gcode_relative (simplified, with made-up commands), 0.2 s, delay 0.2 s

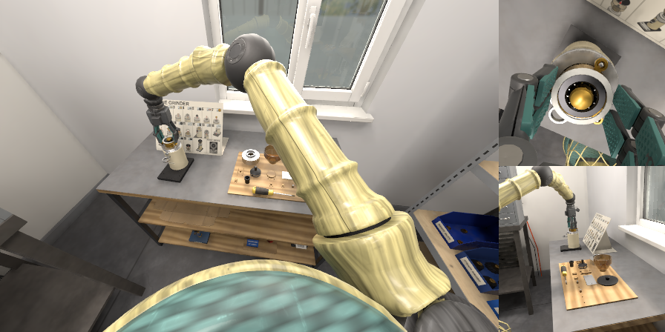R 881 185 197, 0 1 -100, -19 -98 -1, 62. Camera 129 -21 665, 69 -18 -70, -26 -97 0

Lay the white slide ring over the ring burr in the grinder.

G91 G1 X-0.6 Y0.2 Z-1.5 A0.0 B0.1 C6.0 S58.3
